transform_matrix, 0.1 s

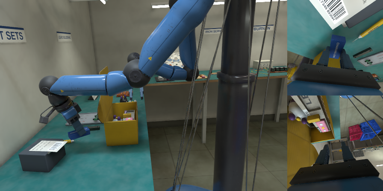R 326 -30 193, -1 71 -70, -100 -1 0, 40. L 568 98 99, -27 -25 -93, 56 -82 6, 35. Base. Camera 302 853 449, -1 -96 -28, -100 3 -6
right matrix: 0.004 -1.000 -0.009 0.326 -0.704 -0.009 0.710 -0.030 -0.710 0.003 -0.704 0.193; gripper: 0.040
left matrix: 0.780 0.564 -0.272 0.568 0.508 -0.824 -0.252 0.098 -0.366 0.058 -0.929 0.099; gripper: 0.035
base: 0.000 0.000 0.000

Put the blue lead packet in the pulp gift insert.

right matrix: 0.004 -1.000 -0.010 0.327 -0.702 -0.010 0.712 -0.030 -0.712 0.005 -0.702 0.193
left matrix: 0.841 0.498 -0.211 0.573 0.438 -0.856 -0.275 0.091 -0.318 0.139 -0.938 0.115; gripper: 0.031
